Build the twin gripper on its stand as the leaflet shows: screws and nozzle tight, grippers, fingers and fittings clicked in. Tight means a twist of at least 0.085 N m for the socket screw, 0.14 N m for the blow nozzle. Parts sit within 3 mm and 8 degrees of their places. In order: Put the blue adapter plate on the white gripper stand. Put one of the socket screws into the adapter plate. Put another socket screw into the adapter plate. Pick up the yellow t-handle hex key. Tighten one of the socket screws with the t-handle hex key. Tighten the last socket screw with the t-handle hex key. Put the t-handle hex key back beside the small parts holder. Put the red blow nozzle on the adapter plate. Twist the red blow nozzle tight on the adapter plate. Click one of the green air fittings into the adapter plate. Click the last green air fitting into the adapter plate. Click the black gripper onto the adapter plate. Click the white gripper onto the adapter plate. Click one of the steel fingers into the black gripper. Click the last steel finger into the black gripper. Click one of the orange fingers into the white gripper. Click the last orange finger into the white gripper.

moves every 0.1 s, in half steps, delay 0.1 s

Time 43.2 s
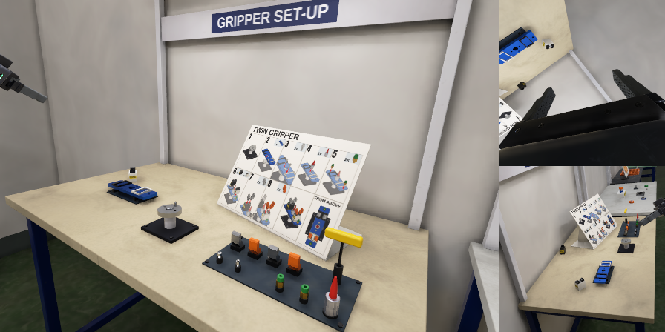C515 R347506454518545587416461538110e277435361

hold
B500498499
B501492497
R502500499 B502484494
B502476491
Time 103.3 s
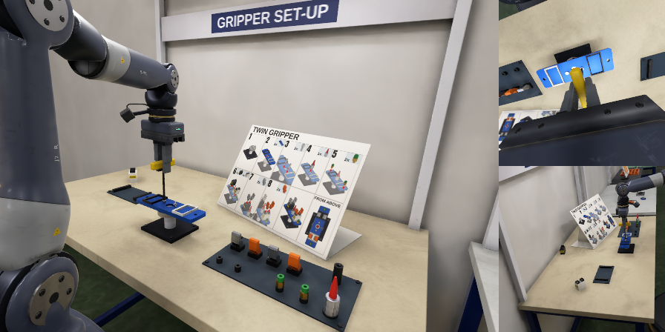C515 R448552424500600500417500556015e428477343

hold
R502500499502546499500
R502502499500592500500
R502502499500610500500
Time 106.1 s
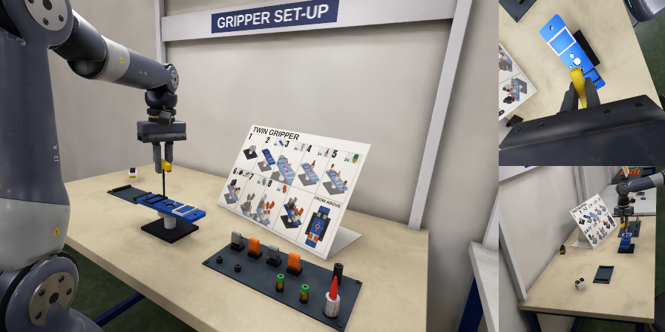C515 R448553424500600500414500448015e428477343

R500500500500600500500
R500494500502564499500
R500486500502516499500
R502486499502458499500
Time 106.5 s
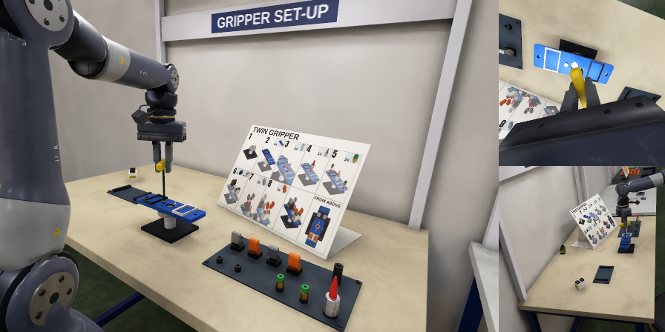C515 R448551424500600501400500502015e428477342

R501494498500414500500
R501500498500394500500
R499500498500392500500
R499500498500394500500
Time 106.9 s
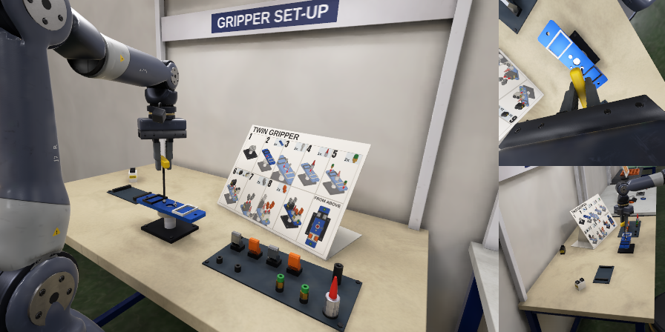C515 R448551424500600500417500444015e428477342

R500498500502394499500
R502498499502390499500
R501498498500392500500
R501500498500392500500
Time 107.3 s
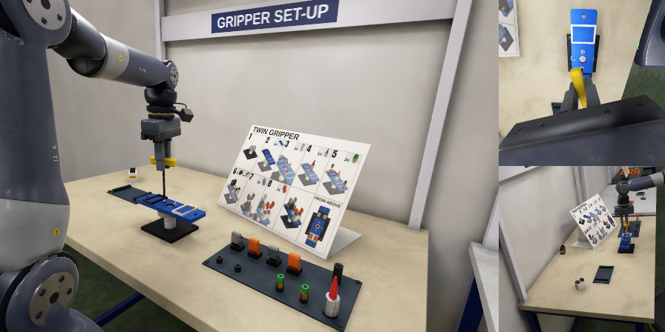C515 R448551424500600501493501400015e428477342

R500500500500392500500
R501500498500394500500
R501498498500392500500
R501498498500392500500
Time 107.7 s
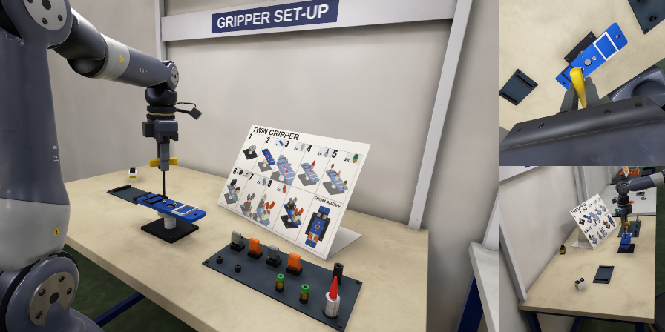C515 R448551424500600500560500420015e428477342

R500498500500392500500
R500500500500392500500
R500500500502390499500
R501500498502392499500
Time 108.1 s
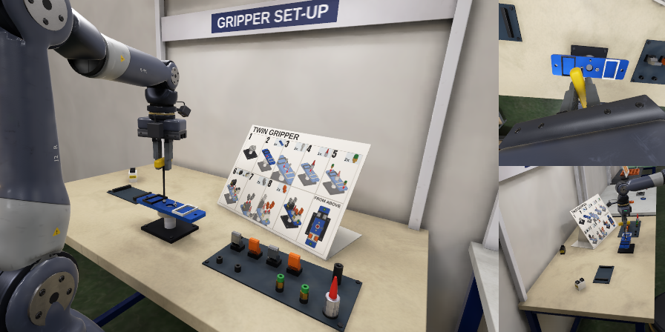C515 R448551424500600500600500498015e428477342

R501498498500390500500
R501498498500392500500
R500500500500390500500
R500500500502390499500
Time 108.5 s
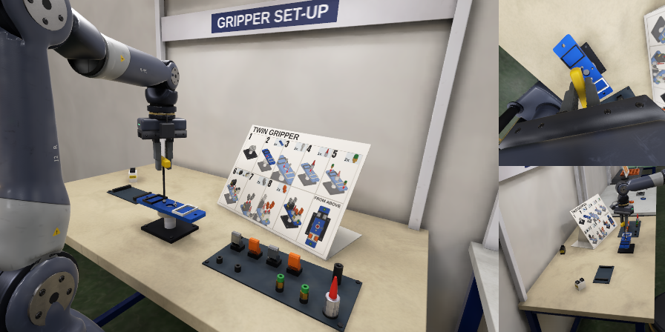C515 R448551424500600500570500572015e428477342

R502500499502392499500
R501498498502392499500
R501498498500392500500
R499498498500392500500
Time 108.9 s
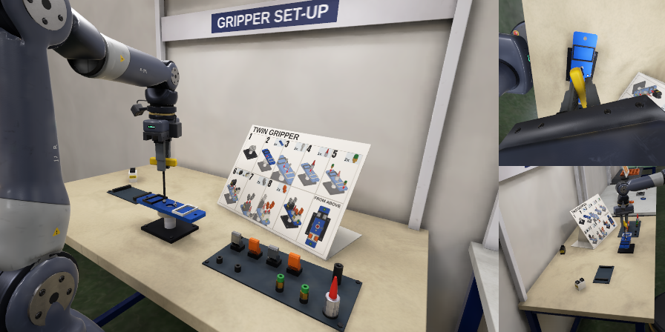C515 R448551424500600501507499600015e428477342

R500500500502400499500
R500502500502436499500
R501504498
R501508498
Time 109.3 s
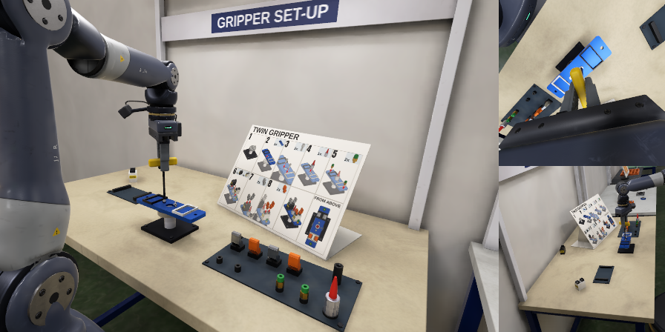C515 R448551424500600501450499587015e428477342

R501510498500500500500
hold
hold
R502500499499544498500
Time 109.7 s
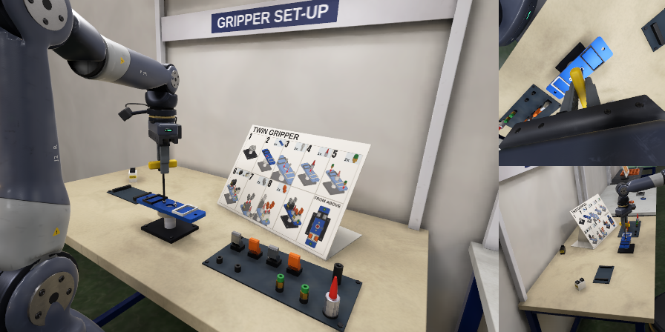C515 R448553424500600500450499587015e428477342

R502502499499590498500
R502502499500608500500
R502500499500610500500
R502500499500608500500
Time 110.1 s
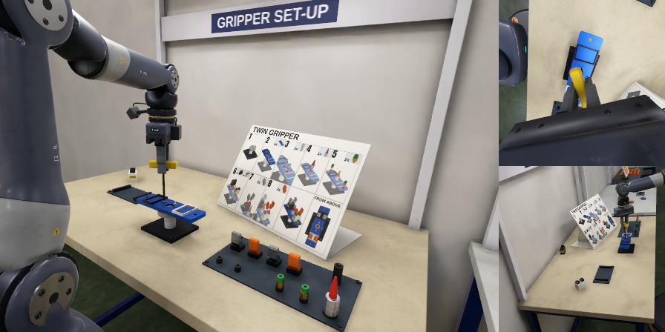C515 R448553424499600500510500599015e428477343

R502502499499608498500
R502502499499610498500
R502502499500608500500
R502502499500608500500
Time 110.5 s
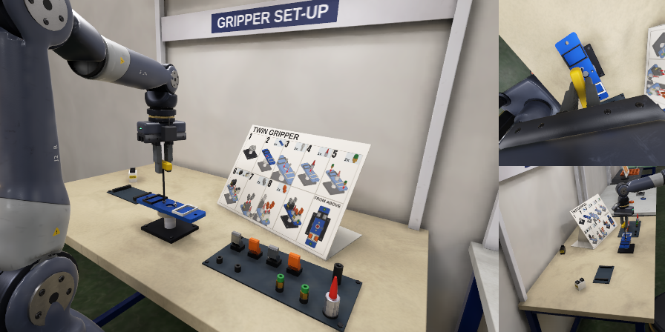C515 R448553424500600500579500561015e428477343

R502500499500610500500
R502500499500610500500
R501502498500610500500
R499502498500610500500
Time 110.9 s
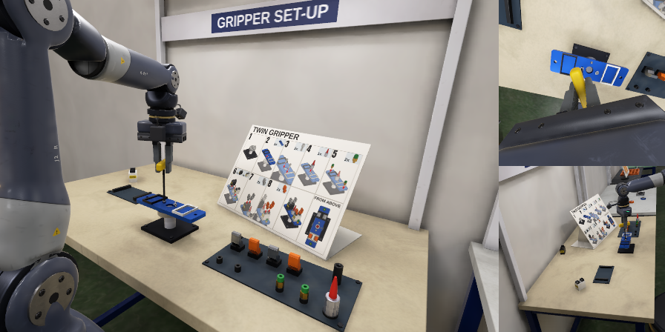C515 R448553424500600500596501473015e428477342

R500502500500606500500
R500502500500606500500
R502500499500608500500
R502502499500608500500
